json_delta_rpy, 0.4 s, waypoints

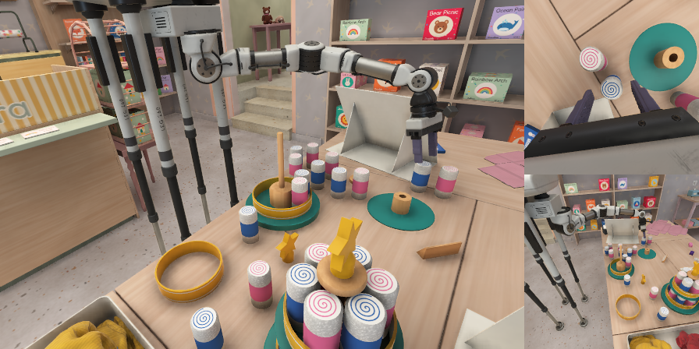R 909 249 885, 25 -9 -96, -30 -95 1, 66. Base. Camera 1027 -643 1274, -58 66 -49, 77 63 -6

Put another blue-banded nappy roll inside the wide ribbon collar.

{"arm": {"position": {"x": 1.4, "y": 2.8, "z": -41.0}, "rotation": {"roll": 0.3, "pitch": -0.1, "yaw": 0.0}}, "base": {"forward": -0.1, "left": -0.1, "turn_left": 0.0}}
